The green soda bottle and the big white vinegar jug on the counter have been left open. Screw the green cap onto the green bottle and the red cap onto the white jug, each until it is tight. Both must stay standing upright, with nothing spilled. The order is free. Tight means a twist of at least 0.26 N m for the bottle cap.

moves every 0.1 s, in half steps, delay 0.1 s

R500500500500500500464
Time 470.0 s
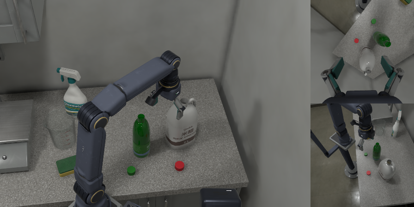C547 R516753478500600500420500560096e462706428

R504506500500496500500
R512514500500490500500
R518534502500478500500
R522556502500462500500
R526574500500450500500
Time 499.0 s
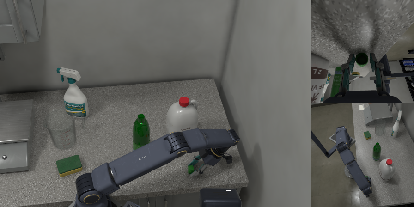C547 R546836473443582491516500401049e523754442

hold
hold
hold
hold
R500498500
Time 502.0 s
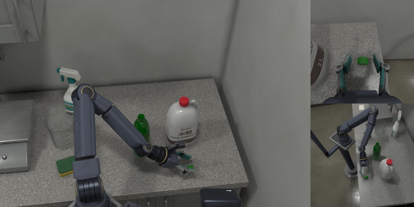C547 R542828473581558513516500401060e441749490

R500504498500500500500
R500502500
hold
hold
hold
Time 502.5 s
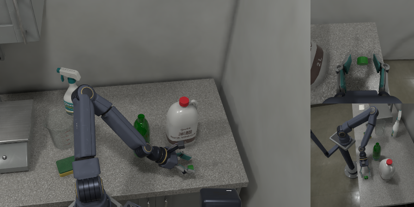C547 R542828473581558513516500401060e441750490

R498512500500500500497
R496522498
R496530498
R498532498
R500524500
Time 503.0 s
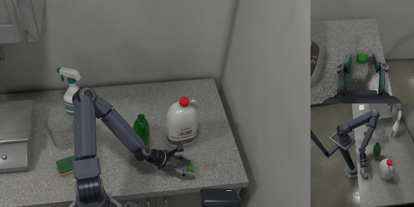C547 R541834473581558513516500401057e441757493

R500516500
hold
hold
R500500500502500500460
R500500500502500500460
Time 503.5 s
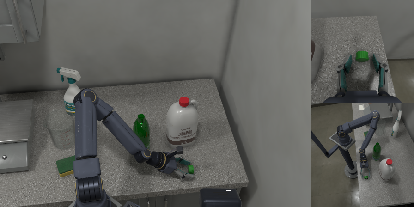C547 R541836473581558513516500401057e442759494

R500500500500500500460
hold
R500500500500500500460
R500500500500500500460
R500500500500500500460
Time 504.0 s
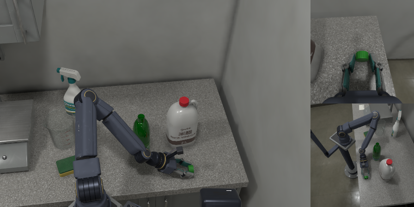C547 R541836473581558513515500401035e442759494

hold
hold
hold
hold
hold
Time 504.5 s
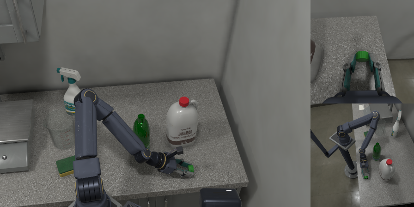C547 R541836473581558513516500401034e442759494

R500498500
R500496500498502502500
R500494500496502510500
R500492500496500522500
R500492500496500538500
